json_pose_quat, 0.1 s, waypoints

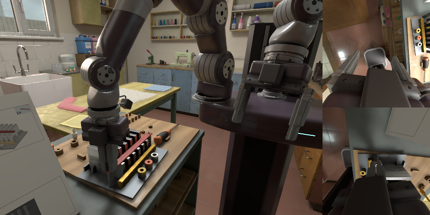R 405 -351 87, 0 0 -100, 26 -97 0, 7. L 289 -39 214, 27 -11 -96, -40 -92 0, 94. Base. Camera 678 -71 365, -84 -43 -33, -46 89 1
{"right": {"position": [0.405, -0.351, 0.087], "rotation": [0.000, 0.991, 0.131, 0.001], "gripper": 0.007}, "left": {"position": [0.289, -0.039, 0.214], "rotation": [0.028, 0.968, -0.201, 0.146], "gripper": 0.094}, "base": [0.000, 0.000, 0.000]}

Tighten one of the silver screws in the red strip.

{"right": {"rotation": [0.000, 1.000, -0.012, 0.000], "gripper": 0.000}, "left": {"position": [0.288, -0.039, 0.214], "rotation": [0.027, 0.969, -0.200, 0.143]}, "base": [0.001, 0.000, -0.001]}
